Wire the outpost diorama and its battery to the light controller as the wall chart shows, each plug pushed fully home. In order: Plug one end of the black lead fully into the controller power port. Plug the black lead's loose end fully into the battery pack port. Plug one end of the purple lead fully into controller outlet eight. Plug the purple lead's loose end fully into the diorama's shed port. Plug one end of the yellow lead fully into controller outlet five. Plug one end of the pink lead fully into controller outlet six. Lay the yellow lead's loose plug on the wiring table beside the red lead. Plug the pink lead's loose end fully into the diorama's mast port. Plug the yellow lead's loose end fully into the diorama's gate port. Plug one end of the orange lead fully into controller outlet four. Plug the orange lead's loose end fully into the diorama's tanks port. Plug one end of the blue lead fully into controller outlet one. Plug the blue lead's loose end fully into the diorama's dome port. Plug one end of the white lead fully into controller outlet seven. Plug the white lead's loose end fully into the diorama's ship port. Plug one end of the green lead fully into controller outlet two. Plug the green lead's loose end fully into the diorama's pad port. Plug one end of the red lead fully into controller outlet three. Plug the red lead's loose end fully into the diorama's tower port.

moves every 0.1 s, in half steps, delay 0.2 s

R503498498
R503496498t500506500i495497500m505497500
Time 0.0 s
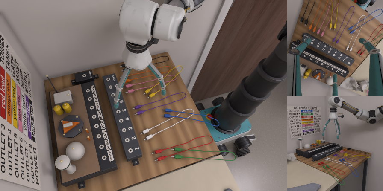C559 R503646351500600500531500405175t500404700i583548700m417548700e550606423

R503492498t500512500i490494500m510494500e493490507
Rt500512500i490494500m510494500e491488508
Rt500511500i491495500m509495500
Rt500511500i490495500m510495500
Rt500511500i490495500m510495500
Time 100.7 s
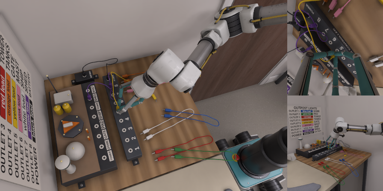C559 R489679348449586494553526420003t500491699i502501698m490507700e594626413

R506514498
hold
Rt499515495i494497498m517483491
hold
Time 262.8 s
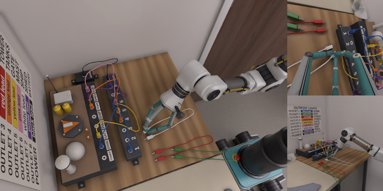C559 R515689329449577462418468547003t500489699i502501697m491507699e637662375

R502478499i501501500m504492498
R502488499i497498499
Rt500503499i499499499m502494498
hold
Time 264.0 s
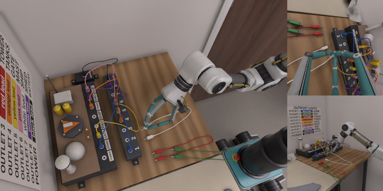C559 R515678330449577463417467545004t500488699i502501697m490506699e633661375

R457412543565434529500t500509497m510490495
R451446552576422531500
R446476555580416531500t500510497m510489495
R446492555583412527500t500511496i494496497m512488494
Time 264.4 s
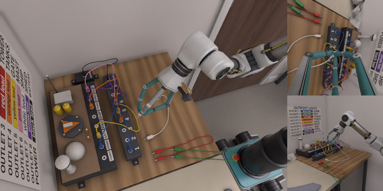C559 R509661335448580470415449512003t500489699i501501697m490506699e617654386

R446496555583410524500t500512496i492495497m514487493
R446496555583410520500t500513495i492495496m515487492
R447496557583410517500
R447496557584410511500m514486492
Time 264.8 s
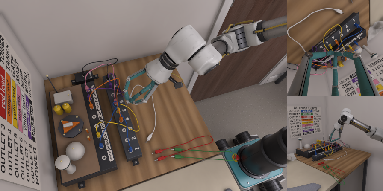C559 R497659347446583485443451434002t500489699i500500697m491506699e604640405

R446496555585410508500
R448496552583414505500
R454502547573424502500
R465518538558440500500
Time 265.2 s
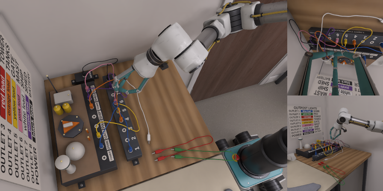C559 R487659358445583499494495400002t500489698i500500696m491506699e595624416

R478540524538460499500
R491568511521478498500t500511496i495497498m512487493
R498580504t500508497i499499500m509489495
R502574499t500509497
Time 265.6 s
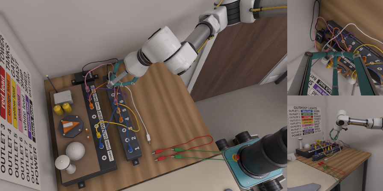C559 R481664366444583508528527408002t500489698i500500696m491506699e591616418

R504552499i495497498m511493496
R510526501
R514508503501500502500
R514498503
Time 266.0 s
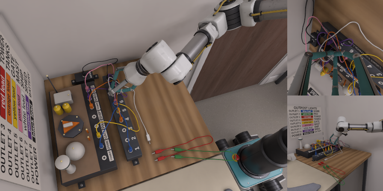C559 R480677366444583508530529409003t500489698i501500697m491507699e592620417

R511498502
hold
R504498499
hold
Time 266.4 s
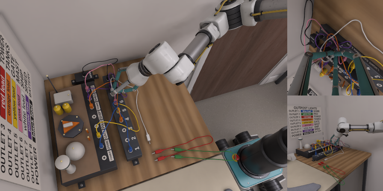C559 R482677367444582508530530409003t500489698i501501697m491507699e594621418

hold
R502498499495500496500
R501500502493500493500
R501502502493500493500
R502504499
R503506498
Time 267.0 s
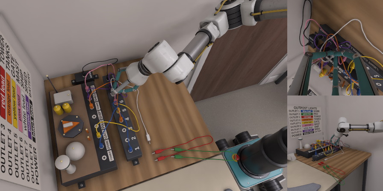C559 R482678367445584507530527409003t500489698i501501697m491507699e594620419

R503508498
R504510499
R506512498
R506512498
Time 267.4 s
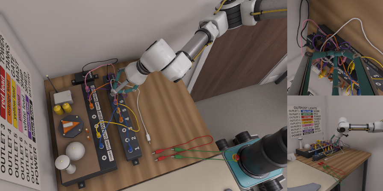C559 R482679367447585505531525408003t500489698i501501697m491507699e594620419

Rt500510497i493496497m513491495
R504508499t500511496i492495496m514490493
Rt500513496i491494496m516489493
R502506499
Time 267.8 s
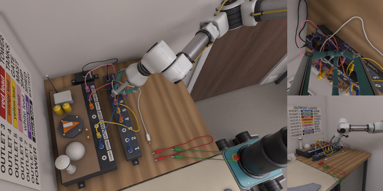C559 R483681367447584505531525408002t500489698i500500696m491507699e594621418

hold
hold
R497506499
R496508501
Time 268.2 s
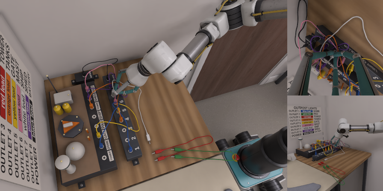C559 R483681367447584505531525408002t500489698i499500696m491507699e594621418

hold
R500506500
hold
hold
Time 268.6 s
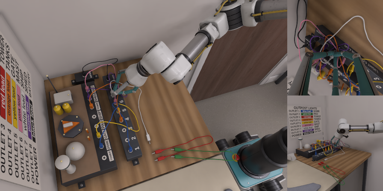C559 R483682367447585505531525408001t500491698i498499695m493507698e594621418

R502500499t500509497i494497497m513490494
R502496499t500503499i503501501m505494498
R502496499t500496501i513507503m497499500
R502494499t500493501i516509504m493500501
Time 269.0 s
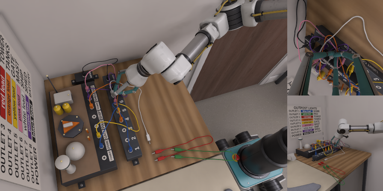C559 R483682367447585505531525408002t500491698i497499695m493507698e594621418

R499486498503500501500t500493502i516509505
R496476498t500495501i512506503m494501501
R496470498503502501500t500499500i509504502
R496472498502502499500t500501500
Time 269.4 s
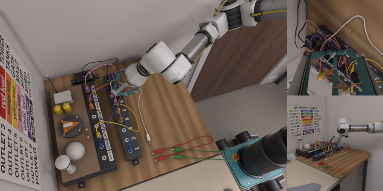C559 R482681367447585505531525408014t500485699i510507698m488507699e594621418

R499480498502502499500
R499488498t500501500i497499500m501500500
Ri495498499
Rt500503500i496498499m502499500
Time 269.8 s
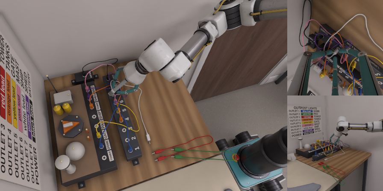C559 R481677367448585507530526408022t500484700i518510700m486508699e592620417

Rt500505500i494497499m504497500
Rt500505500
Rt500505500i496498500m504497500
Rt500505500i496498500m504498500
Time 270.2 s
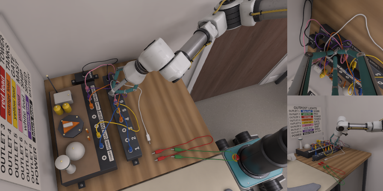C559 R481677367448585507530526408013t500488700i512507699m489506699e592620417

Rt500505500i496498500m504498500
Rt500500499i496498500m500500499
Rt500499499i496498500m500500499
Ri496498500
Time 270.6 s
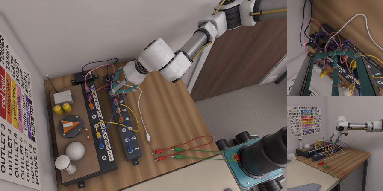C559 R481677367448585507530526408004t500492700i507504699m492505700e592620417

Rt500504499i497498499m504497499
Rt500508498i493496496m509494497
Ri494497497m508495497
Ri494496497m507495497
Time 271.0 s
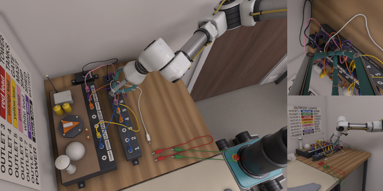C559 R481677367448585507530526408001t500493699i505503699m493505699e592620417

R504504499i495497498m506496498
R504510499
R506514498t500503501i498498501m498501501
R507518500t500498501
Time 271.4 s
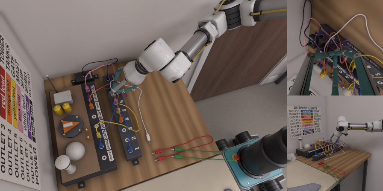C559 R481677367447585507530526408000t500494699i504503699m494504698e592620417

R509522499i497498501
R509526499i495497500
R508526497t500505499i495497498m504498499
R508528497t500510497i491495495m509495496
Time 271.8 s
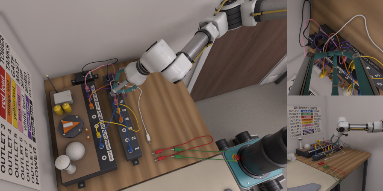C559 R482678367447584507530527408002t500491700i503502700m492504699e593620417

hold
Rt500511497i491495495m509495496
Rt500512497i489494495m510494496
Rt500513496i488493494m512493495
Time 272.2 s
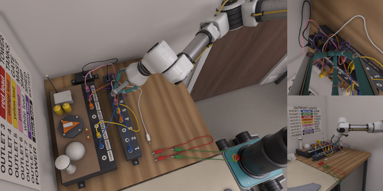C559 R483678367446584508529527408001t500491699i502501699m493504699e593621417

Rt500514496i487493494m513492495
Rt500515495i485492493m514491494
Rt500516495i484491492m516490493
hold
R504526495
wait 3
R501526494
hold
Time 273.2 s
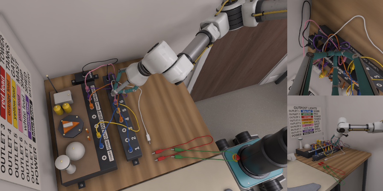C559 R483678367446584508529527408000t500491699i502501699m493505699e593621417

hold
R503526493
hold
hold
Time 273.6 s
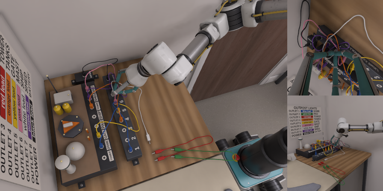C559 R483679367446584508529527408000t500491699i502501699m494505699e593621417

R503508498t500514495i486492493m514491494
R504498499t500506498i496498497m505496497
R511486498t500496500i508505500m496501500
R519470497t500492501i513507501m492503501
R533446495t500491501m491504502
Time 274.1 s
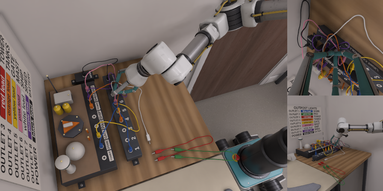C559 R483679366447584508529527408000t500491699i502501699m494505699e593621417

R543424493t500496500
R548412485497506495500m498501500
R547412476492516488500
R544430454479538476500
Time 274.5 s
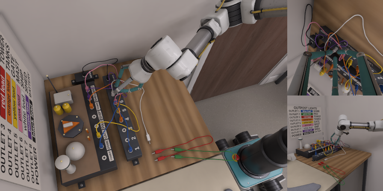C559 R487672366447585507530526408019t500483700i513508699m486508700e594618421

R545456434468560463500
R547476419459576453500
R549488415452584450500e458516412
R552494415443586451500e472496458
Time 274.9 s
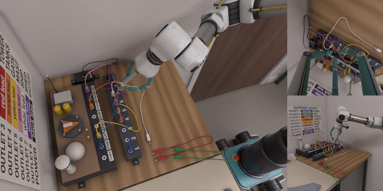C559 R496660359460591506513513402020t500484699i514508700m486509699e589617415

R555500420435588452500e499504491
R556516425425586452500e531536506
R555542427418584449500e564572510
R550574438422572451500
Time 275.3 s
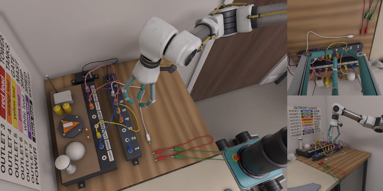C559 R506659343488598487460483410020t500484699i514508700m486509699e584619405

R540596452433556458500
R525606469456534474500
R513602484478516488500
R506578494
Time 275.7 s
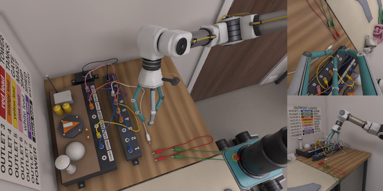C559 R515667329500586449422468446020t500484699i514508700m486509699e596633406

R503552498
R503526498
hold
hold
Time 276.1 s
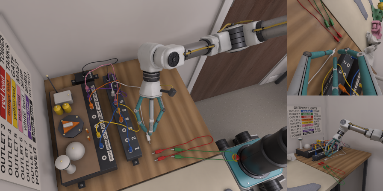C559 R517685326501578437414469460020t500484699i514508700m486509699e602639404

hold
R495508496500502500500
R491520494500504500500
R494526487
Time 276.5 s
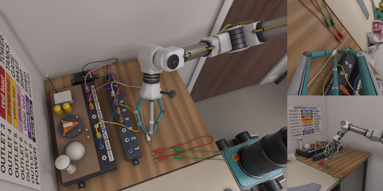C559 R517686326501578437414468460020t500484699i514508700m486509699e603639404

R499524484
R503516486
R503510491
R504504495
